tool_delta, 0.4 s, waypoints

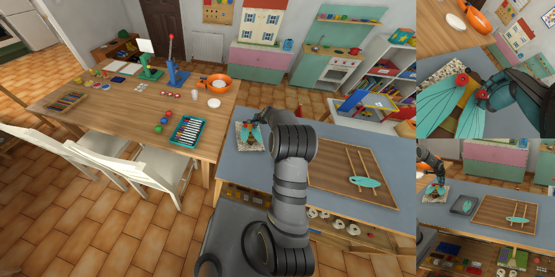R 275 614 555, -1 100 0, 16 1 99, 16, tips 13 25 104, 18 54 105, 3 53 105. Base. Camera 672, 0 80 60, 100 0 0

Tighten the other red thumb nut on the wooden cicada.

R500500501499500557485t502523491i499483494m501492497 B500500500
